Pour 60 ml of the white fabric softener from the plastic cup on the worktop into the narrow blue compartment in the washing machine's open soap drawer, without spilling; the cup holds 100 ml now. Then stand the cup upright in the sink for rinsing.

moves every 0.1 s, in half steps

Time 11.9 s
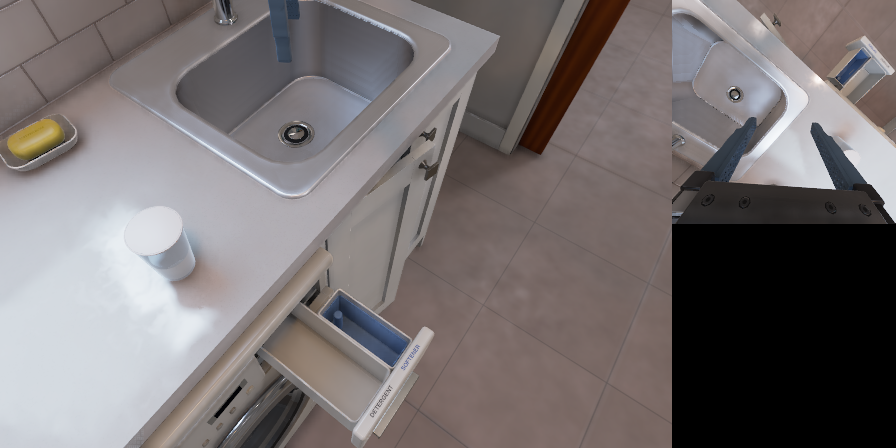C558 R484588377500600500494500400080e513528446

hold
R498504494501498502500
R496512487500496506500
R489524474500492513500
R483536459499488517500
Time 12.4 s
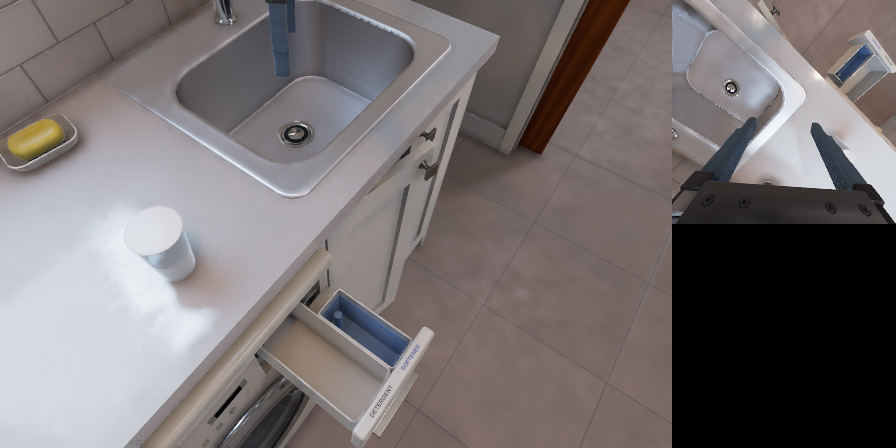C558 R482592372494600500498500400080e511529444

R478546446499484523500
R475554437499480528500
R474554433497480528500
R474554433497480528500
R474554435495480529500
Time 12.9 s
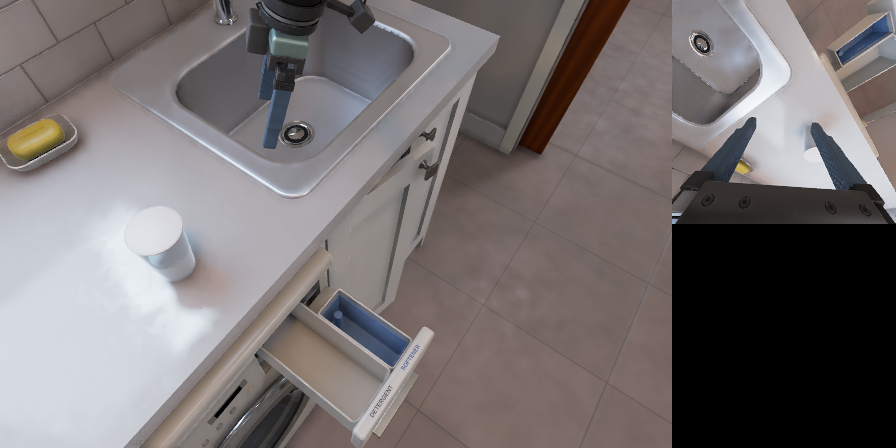C558 R475607355469595495517501401080e500532433

R474554433493480530500
R469556430492480528500
R464558428492480528500
R457554434493484523500e473558456
R451548447493488517500e482552466
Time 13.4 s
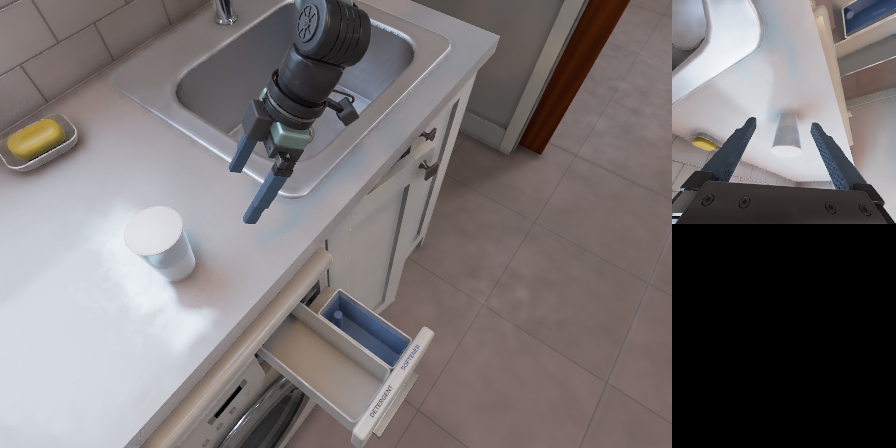C558 R465622336449584482533500406080e490544420

R455536464495492510500
R467522481497496505500
R480510492
R491502497
hold
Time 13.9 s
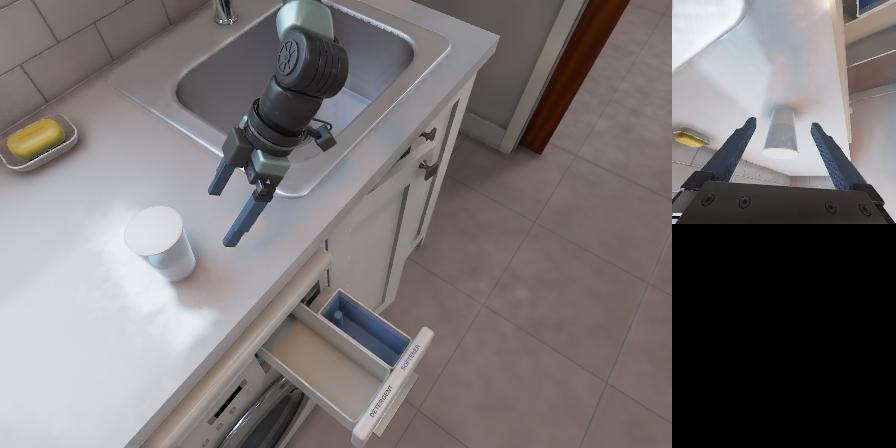C558 R459627332447582479536500407080e488549416

hold
R498502501
R491504497
R480510492
R466518486
R453524479
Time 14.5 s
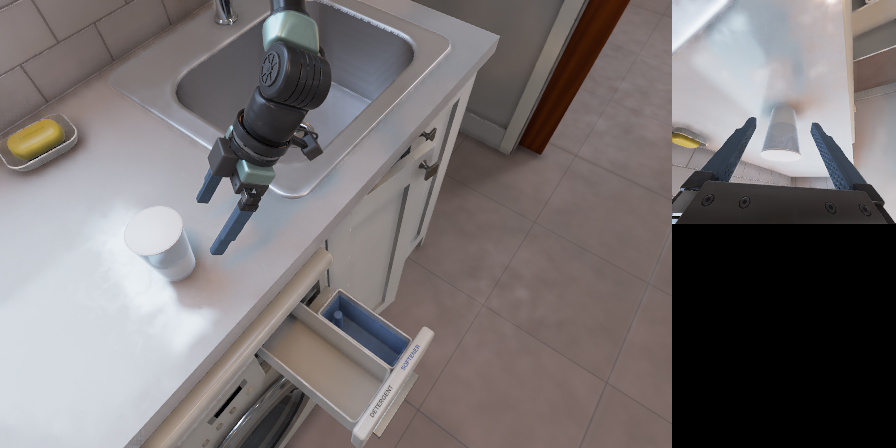C558 R454629330447582479536500407080e488550414

R444526478
R444526478
R449526479
R454522481
R462518485
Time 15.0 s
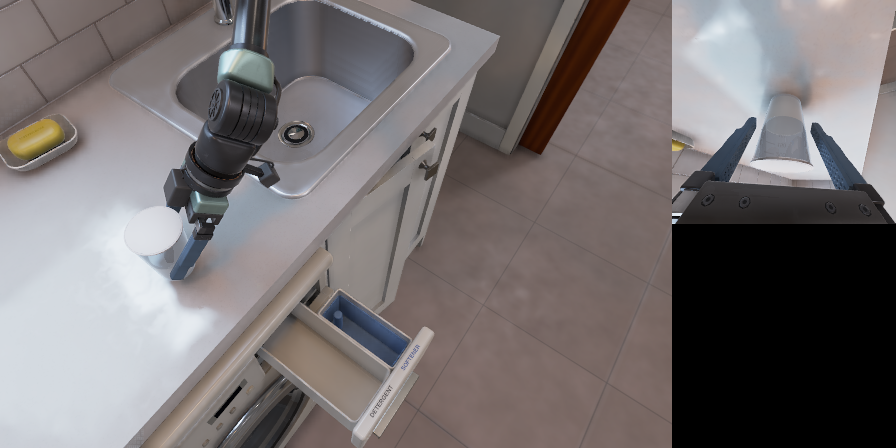C558 R439636324447582479536500407080e486555406

R471514488
R479510494
R488506496
R495502497
hold
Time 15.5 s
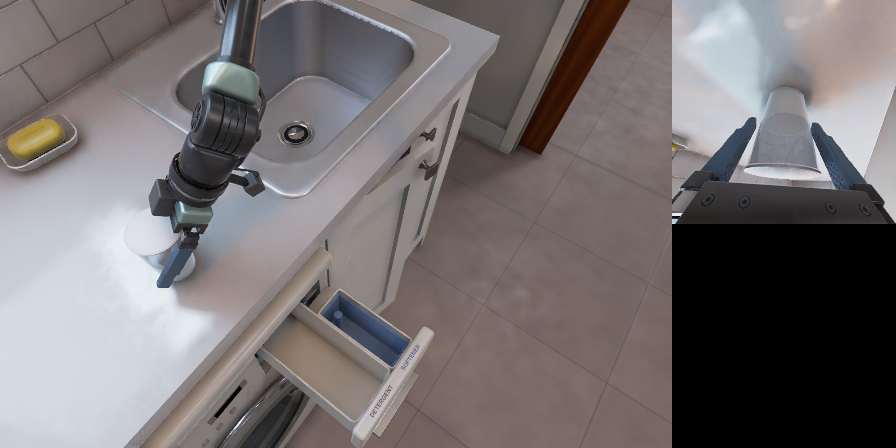C558 R435638323447582479536500407080e485556403

hold
R500500500500500500494
hold
R500500500500500500494
hold
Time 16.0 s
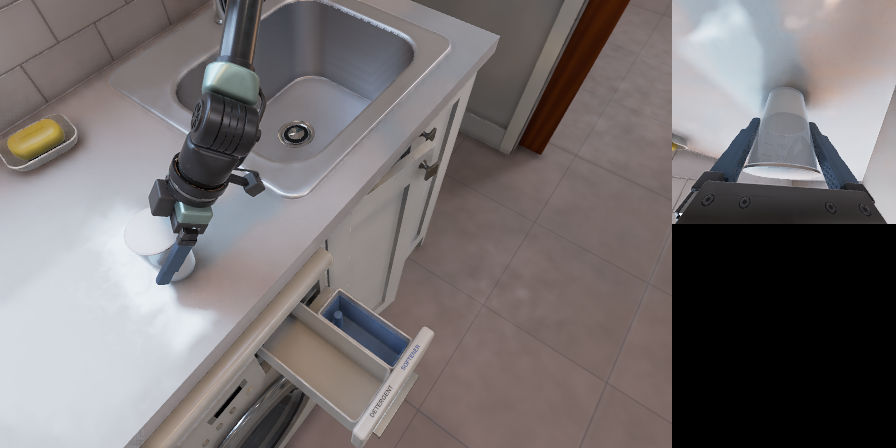C558 R435638322447582479536500407069e485556403

R500500500500500500494
hold
R500500500500500500494
hold
R500492500
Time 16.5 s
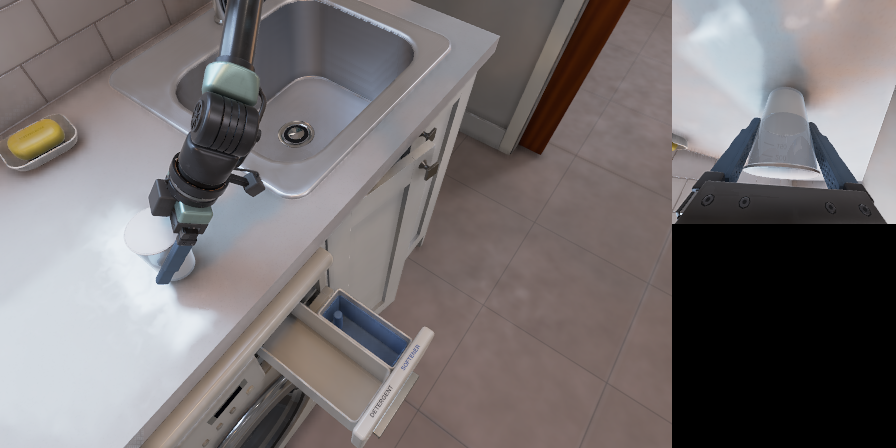C558 R435638322447582479536500407068e485556403

R500476500
R500460500
R501450502
R500458500
hold
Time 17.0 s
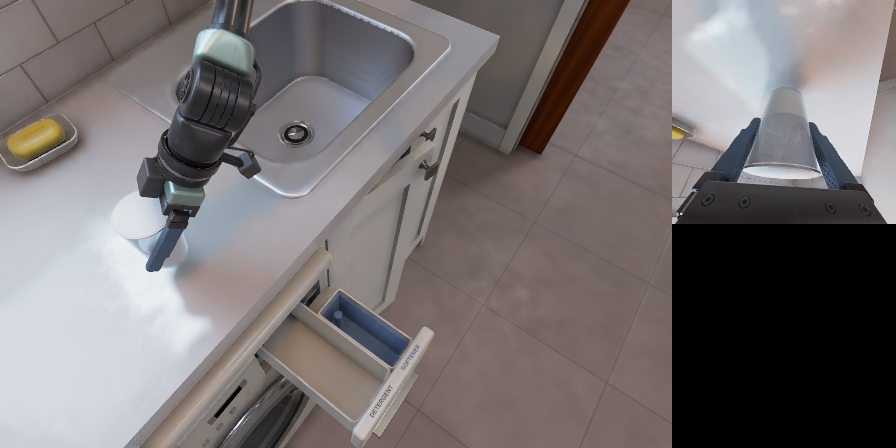C558 R435629323447582479536500407068e485550404

R500496500
hold
hold
R513500496501504497500
R529500491503508495500
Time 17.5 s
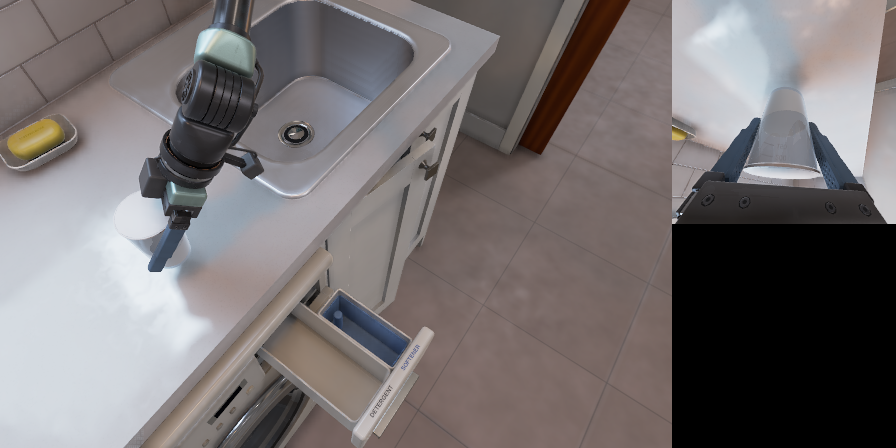C558 R436629322447583480535500406068e485550404

R551498483503514491500
R570498477505520484500e495504466
R587500471505524482500
R598502470504526480500
R599502468503526478500
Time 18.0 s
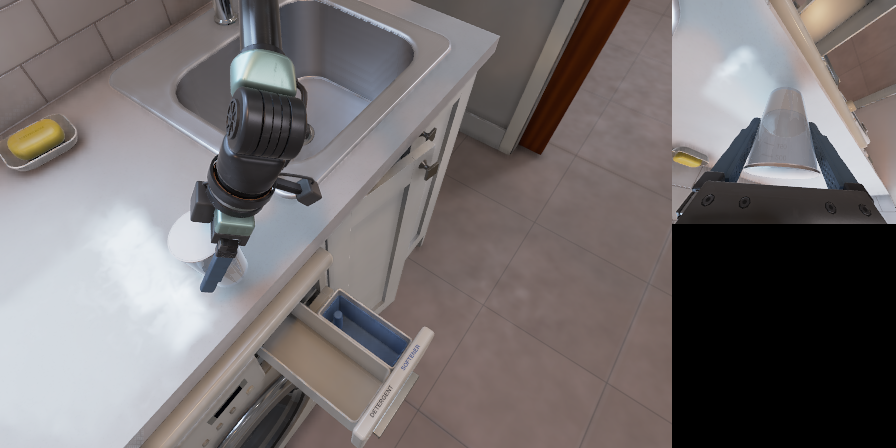C558 R459629315459591494514500401068e484551393

R599506468503528476500
R597512468501528477500
R597516468501526479500
R598522470499526477500
R597526468497528478500e512540458
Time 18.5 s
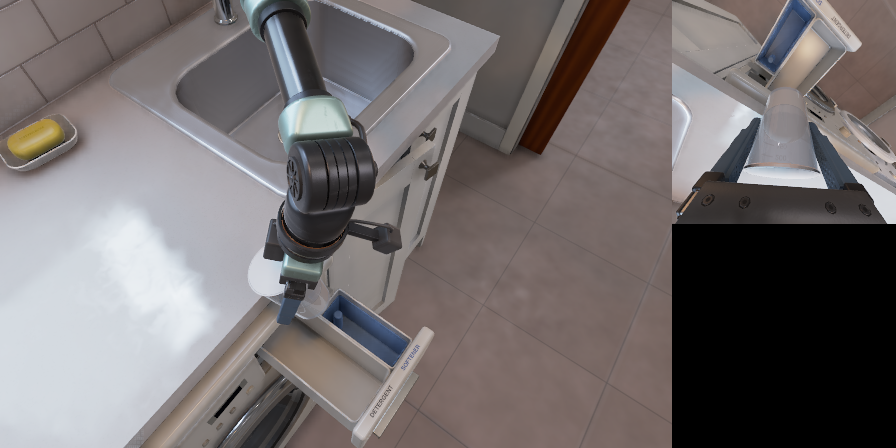C558 R483632307477597502490500400068e485556378

R595530469497528478500
R595532469495526478500
R593534468493526479500
R591536468493528479500
R589540471491528480500
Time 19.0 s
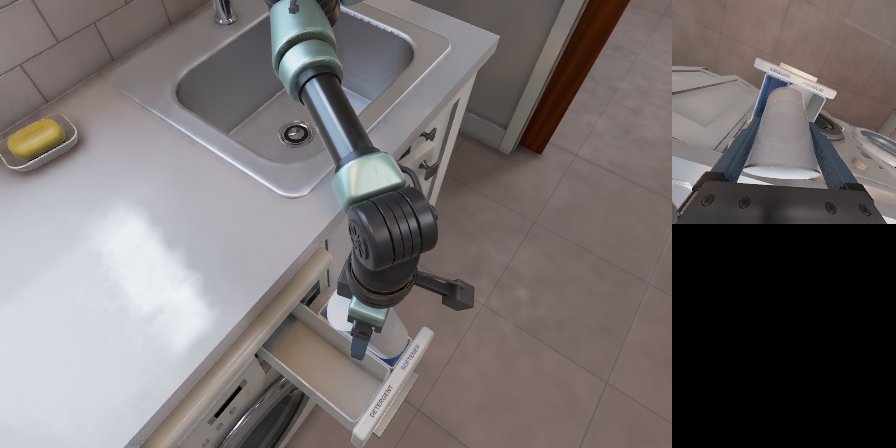C558 R512643297500600501462500408068e489568368

R586542472489526480500
R572544476490524482500
R558546483491524486500
R541544491492520490500e518546509
R526538496493514492500
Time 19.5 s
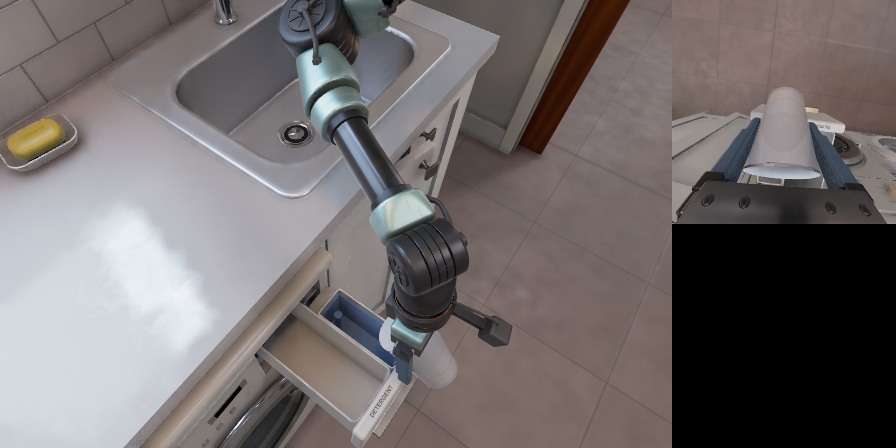C558 R528655292512599491443500418068e494580367

R514530498496510495500
R506520500499506498500
R503510501499504498500
hold
R500498500
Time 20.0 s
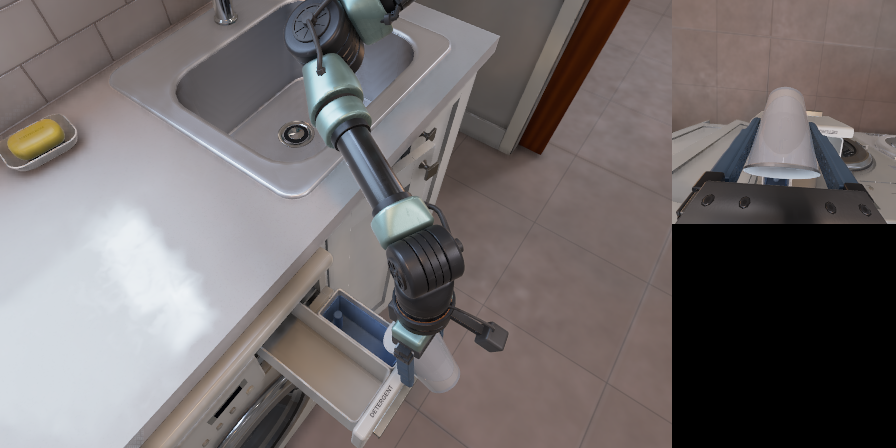C558 R530659292514598489439500421068e496584369

hold
hold
hold
hold
hold
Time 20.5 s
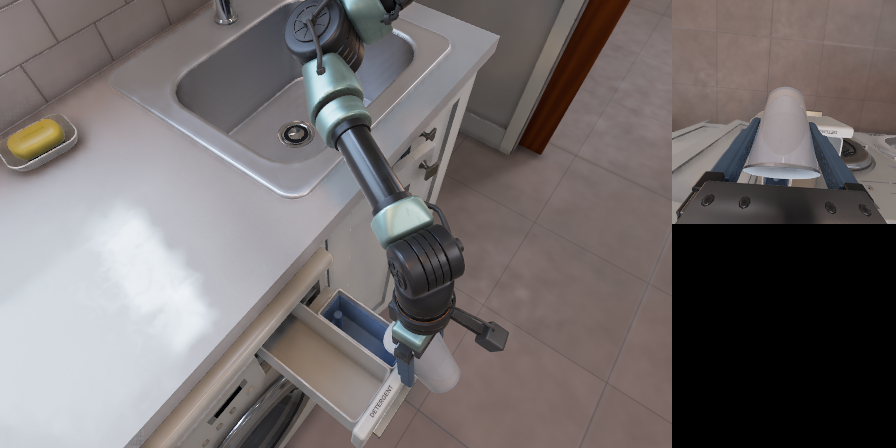C558 R530659292514598489439500421068e496584369

hold
hold
hold
R502508499492500490500
R504516501485500480500
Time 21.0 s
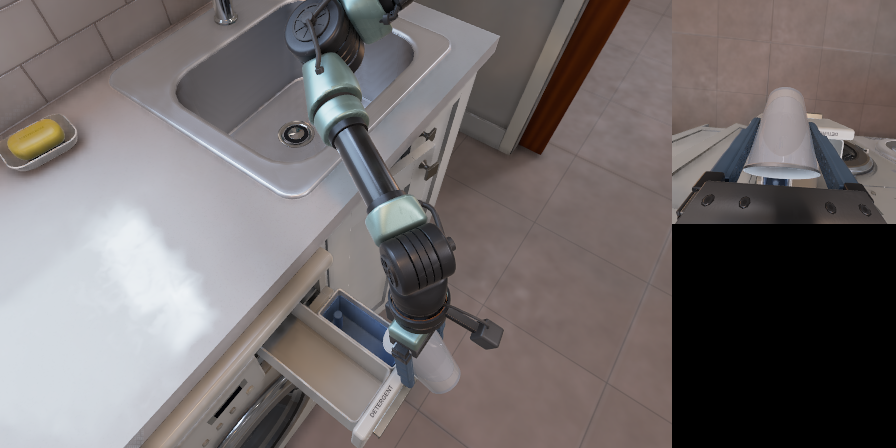C558 R530660292519597486439500421068e496585371

R504518501479500475500
R506514498478500471500
R506510500481500473500
R504504499482500476500
R502500499489500485500
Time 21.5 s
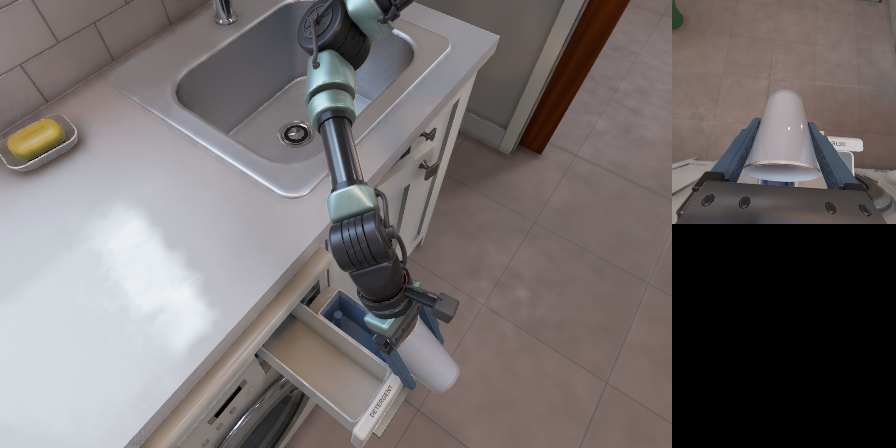C558 R531663292541586468439500421068e499594385

R500500500496500493500
R500500500497500497500
R500498500497500497500
R500498500496500495500
hold
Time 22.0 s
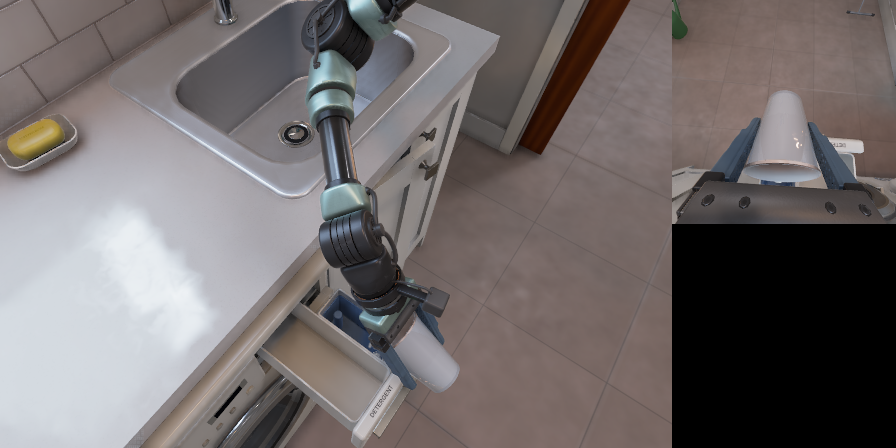C558 R531663292545583465439500421068e500595387

R500500500497500497500
R500500500497500497500
R500500500499500496500
R500498500499500496500
R503498501497498497500
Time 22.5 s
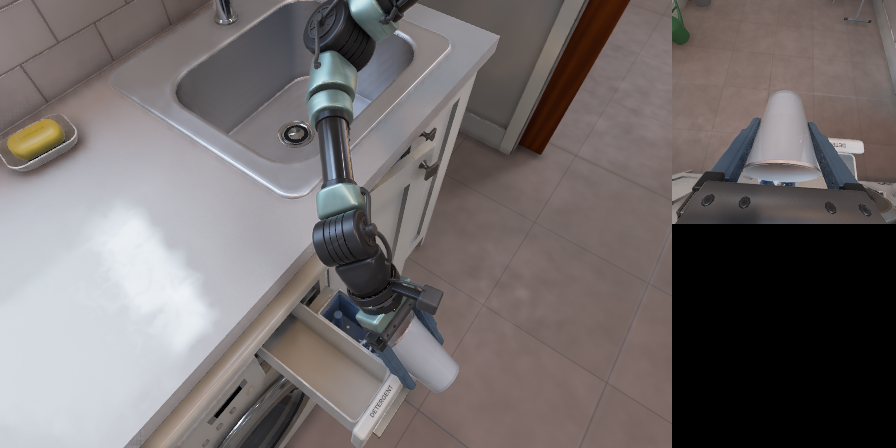C558 R531663291547580464439500421068e501596388

hold
R500500500499500496500
hold
R498500501497500497500
hold
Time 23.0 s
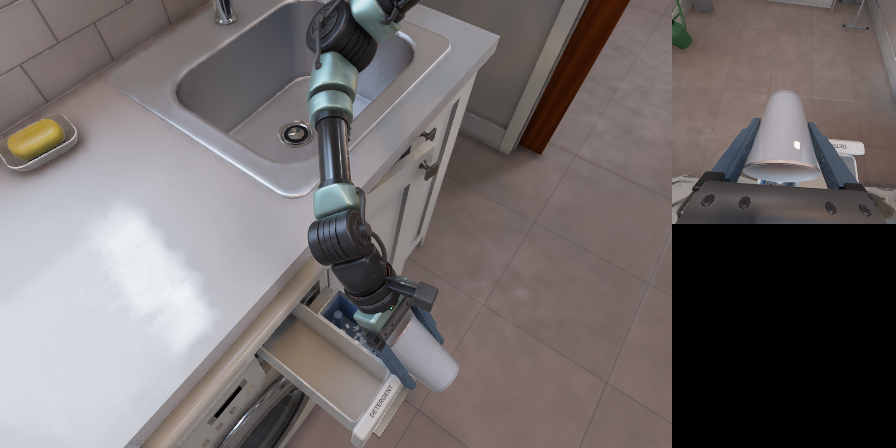C558 R531663291549578462439500421068e501597389

hold
R500498500499500498500
R500498500499500496500
hold
R502500499497500499500
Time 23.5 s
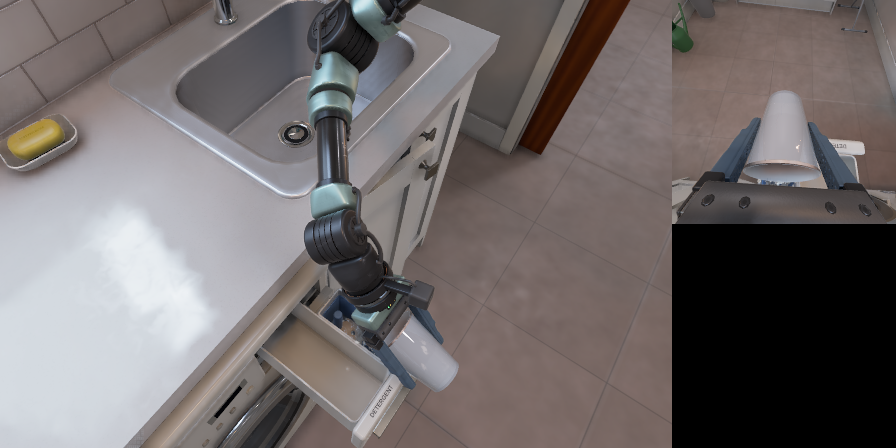C558 R531663292551577461439500421068e502598390

R502500499497500499500
hold
R498498501499500498500
hold
R500500500500500500500
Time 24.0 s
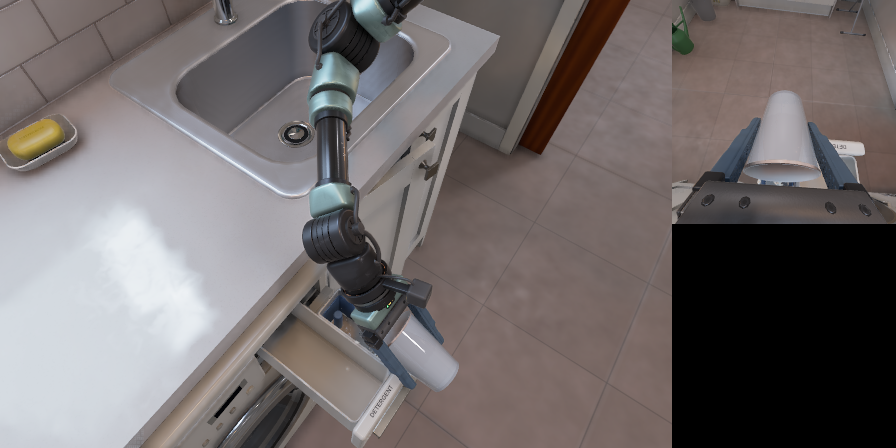C558 R531663292552576460439500421068e502598390

R500502500505500509500
R500502500512500517500
R500500500515500520500
R499500503518500522500
R497500503518500524500
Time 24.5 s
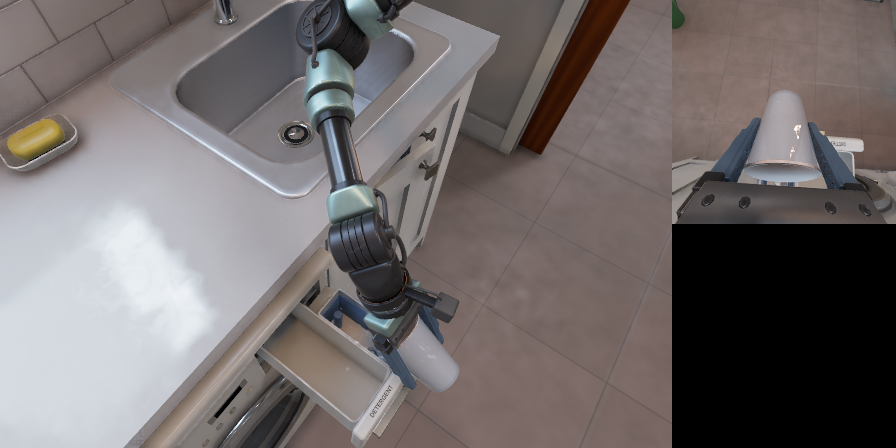C558 R531663292540587470439500421068e498593385

R494498502519500525500
R494496502519500525500
R495496504518500524500
R495494504516500522500
R495492504513500519500
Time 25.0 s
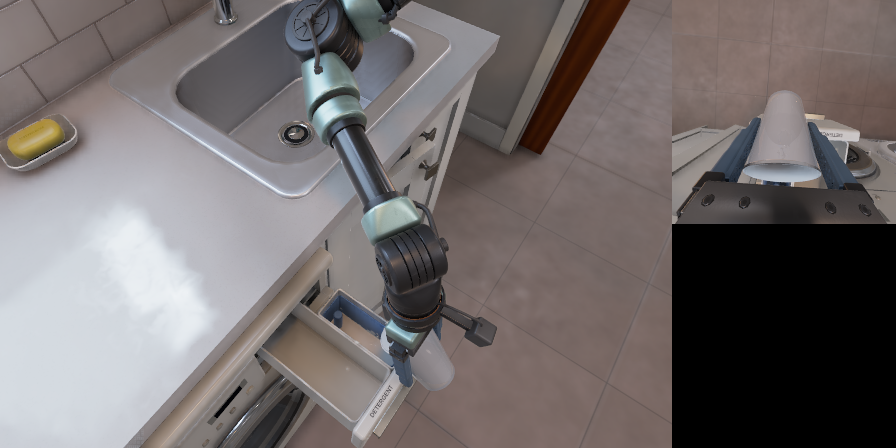C558 R530662293516598487439500420068e496585372

R496494501508500510500
hold
hold
hold
hold
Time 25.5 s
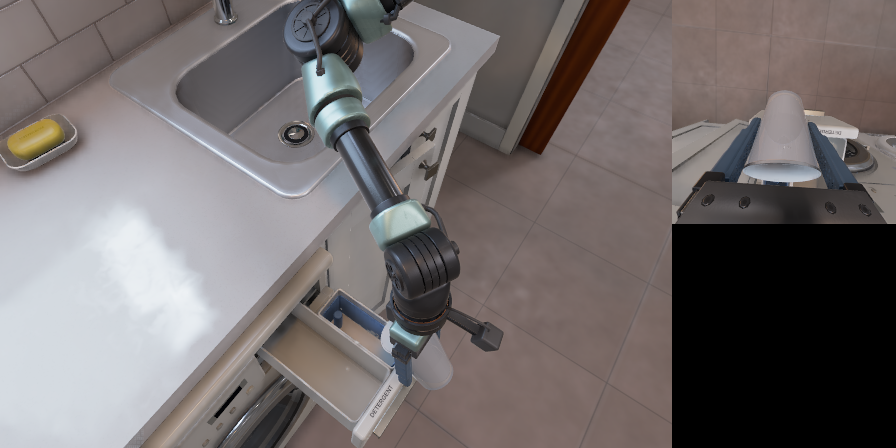C558 R529662293514598489439500421068e496584369

hold
R506502498492500490500
R510504497485500480500e504528543
R510504497481500475500
R508500493481500473500
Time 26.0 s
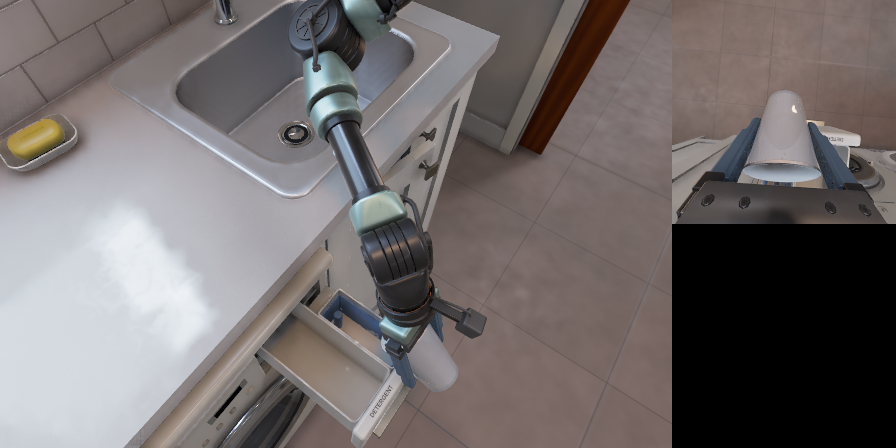C558 R531662292528593478439500421068e496589377

R506500494478500471500
R505500496478500471500
R504498499481500475500
R502498499484500478500
R500498500486500483500
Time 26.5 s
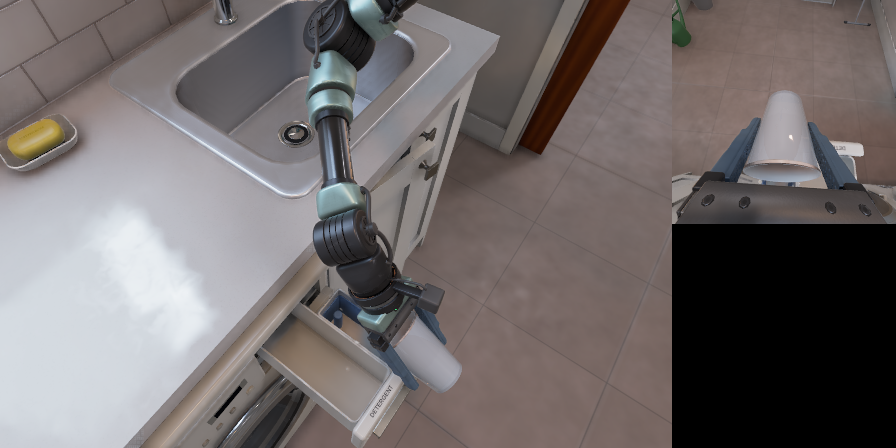C558 R532662291549579462439500421068e500596388

R500498500490500489500
R500498500496500493500
R500498500496500493500
R500500500496500493500
R500500500496500495500
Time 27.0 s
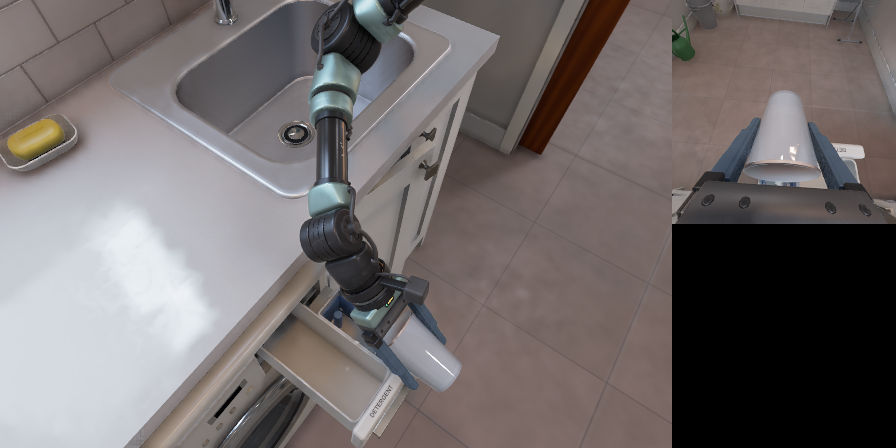C558 R532662291554573458439500421068e503599391

R500500500496500495500
R500498500496500495500
R500498500497500497500
R500500500497500497500
hold
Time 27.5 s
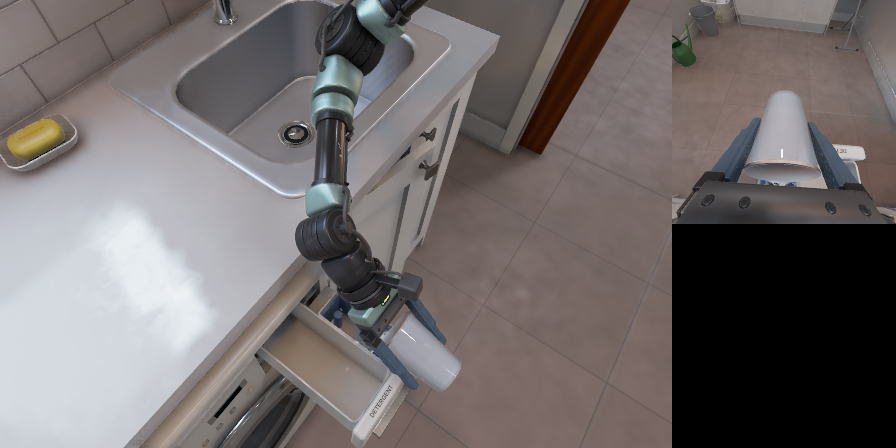C558 R532662291557569456439500421068e504601392

hold
hold
R500500500503500501500
R500500500507500508500
R500500500512500517500
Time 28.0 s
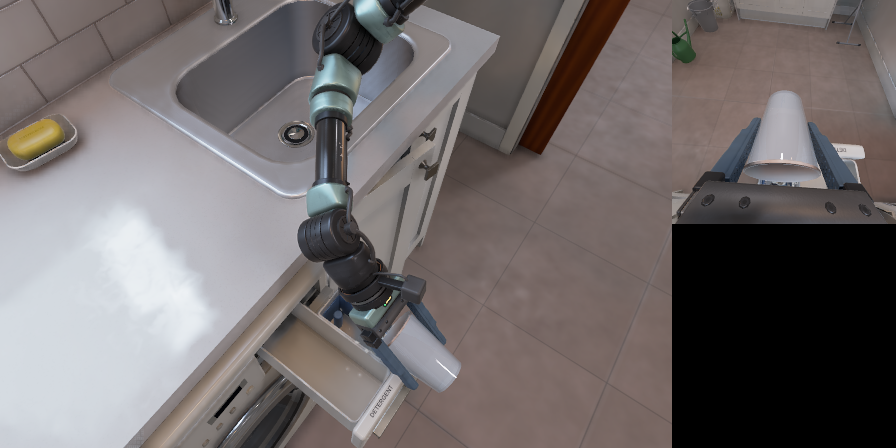C558 R532662291556571457439500421068e503600391

R500502500515500520500
R501504502518500522500
R499502503519500525500
R496498501519500525500
R497498503519500525500
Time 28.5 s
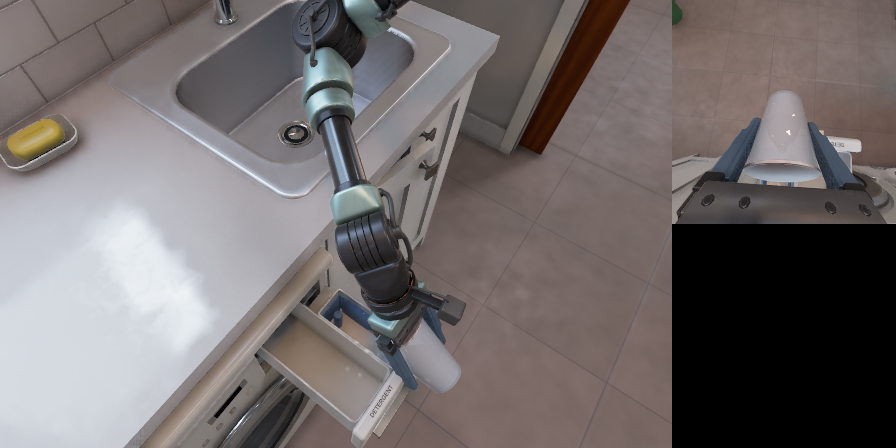C558 R532662291536589473439500421067e497591383

R495498504518500524500
R495494504516500522500
R494492502513500519500
R496496501508500510500
R500498500503500503500
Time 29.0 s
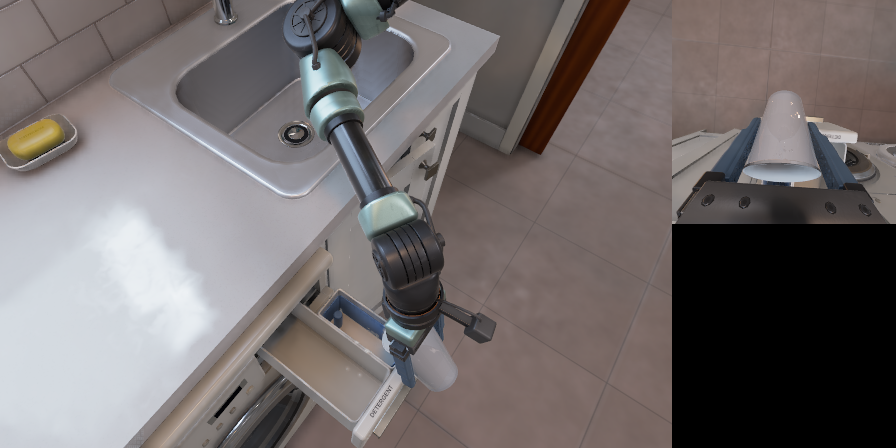C558 R531661292521596484439500421067e495585373

R500500500
hold
hold
hold
R497486505500502500500
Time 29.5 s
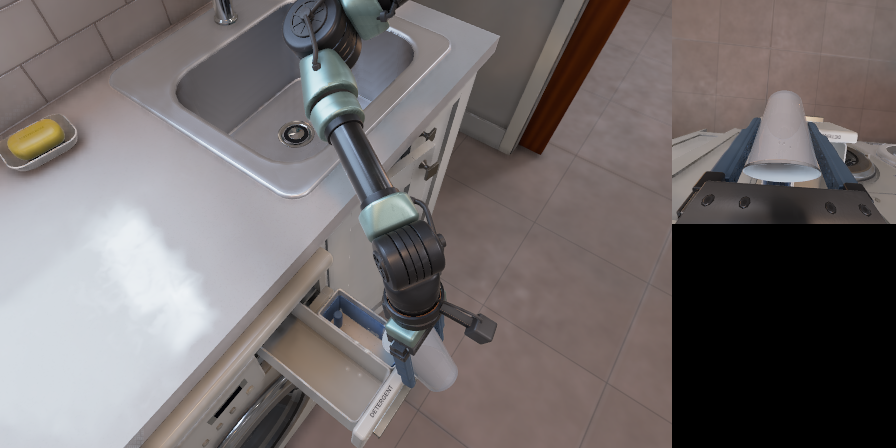C558 R531661292520597484439500421067e495585373

R497470511500504500500
R501446523500510500500e487488525
R504428537503516501500e484482535
R497424556505524503500
R489430571506528504500
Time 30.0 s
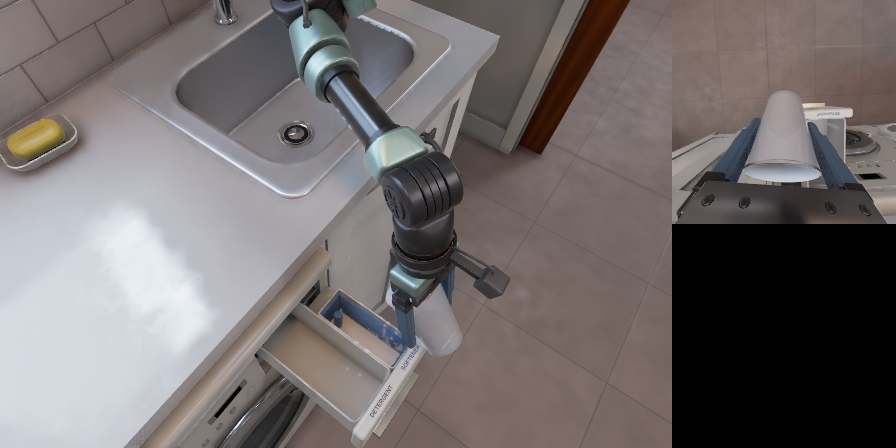C558 R530644303516597483428500431067e491580381

R477444583508526506500
R465458593511524507500
R456470598511524507500
R452478598513524506500
R452482598513522506500e510476587
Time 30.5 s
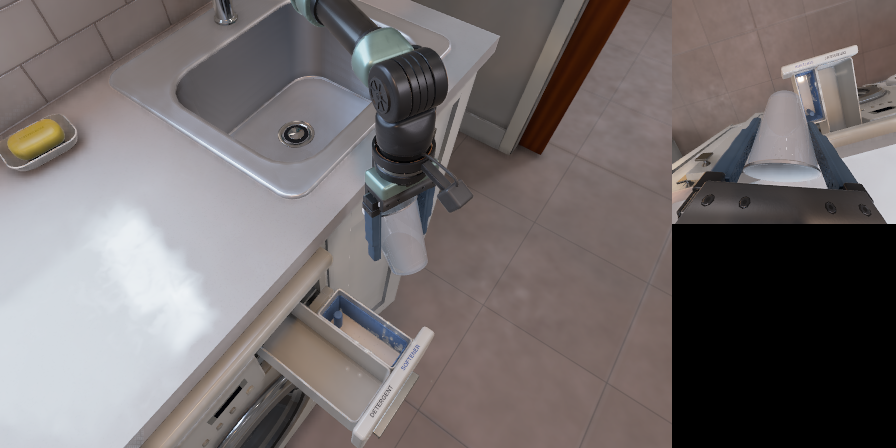C558 R521635326507599488415500448067e489572404

R453482600513522506500e517476591
R453484602514524504500
R453484602514524504500
R455484599515522506500
R457486600515524506500
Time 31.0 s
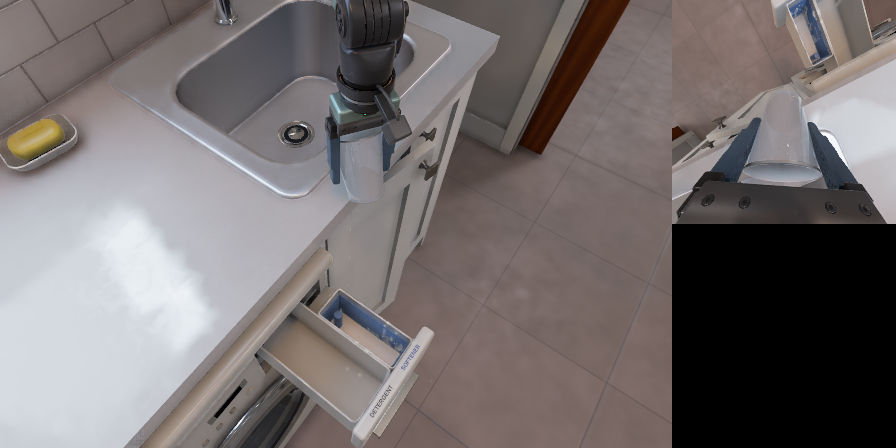C558 R508630354500600499405500468067e496563429

R458490602514524504500e551472578
R458492602513524502500e555472572
R458496602515526501500e555474564
R460502602516526503500
R462510603516524503500
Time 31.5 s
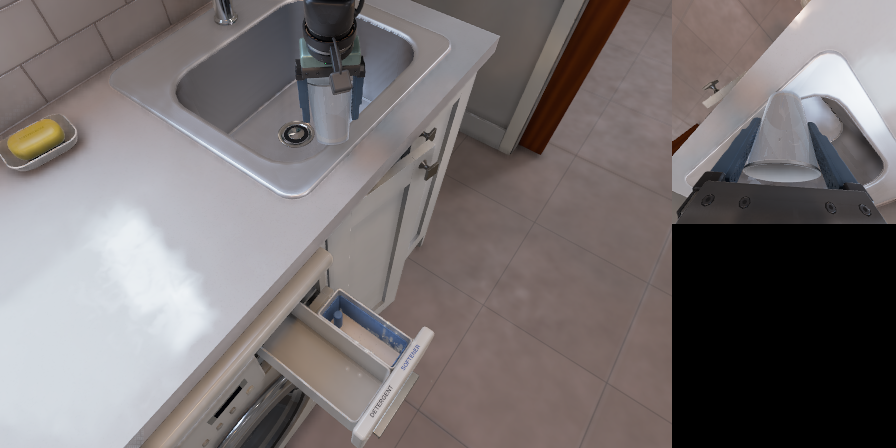C558 R496629385499599514400500494067e511556448

R462518603517526501500
R467528599516526499500
R470540596516524499500
R477554590515524499500e526514515
R484562585515524499500e520526508
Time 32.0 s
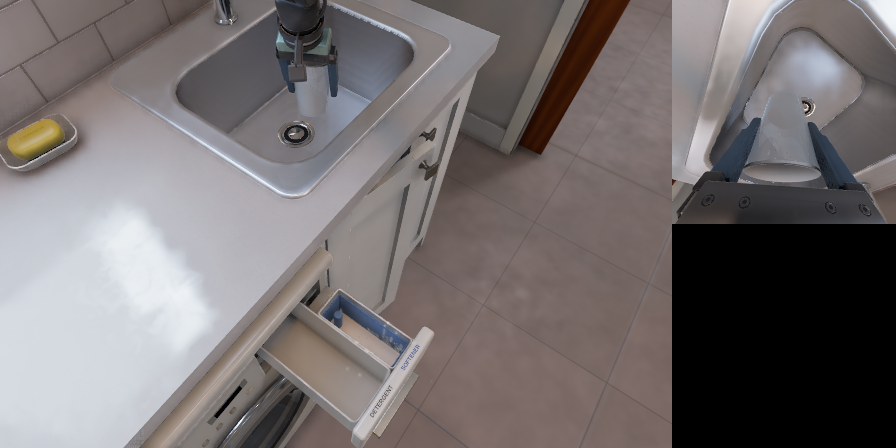C558 R488640412506596528402501519067e521554455

R489572577514524498500
R495580569514524498500
R503586562514522498500
R510588556511520496500
R519592546511520496500e502556487
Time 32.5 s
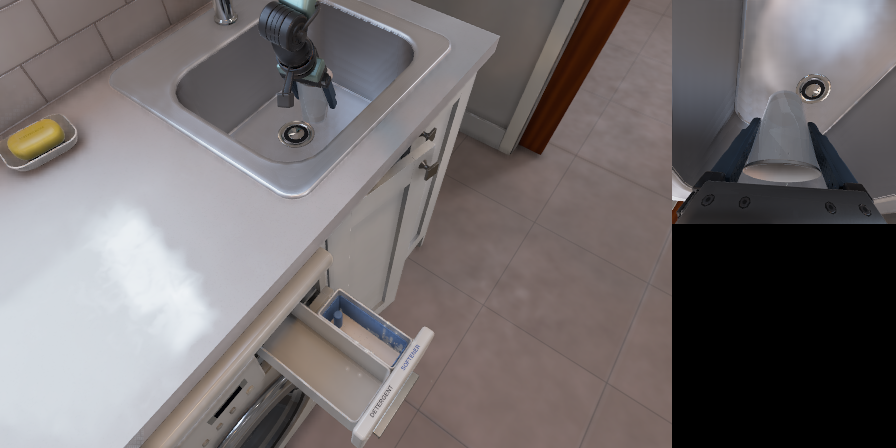C558 R489663430516591537408500540067e522565454

R525592538511518496500e503560482
R529588531511516496500e502556480
R528580522509512495500
R523568513505508496500
R515554508504506499500
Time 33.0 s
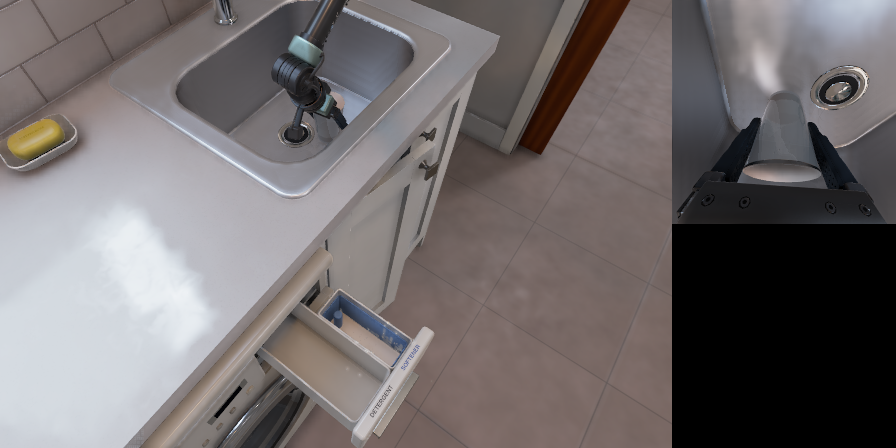C558 R496686437525587542414500551067e522580448

R509538503
R504522501
R500510500
hold
hold
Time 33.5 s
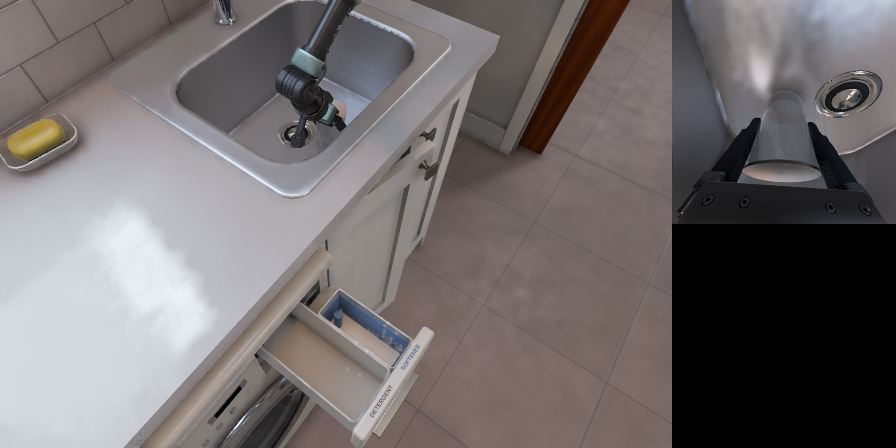C558 R497690437526587543414500551067e522583446

hold
R500500500
R500504500
R500508500
R500508500
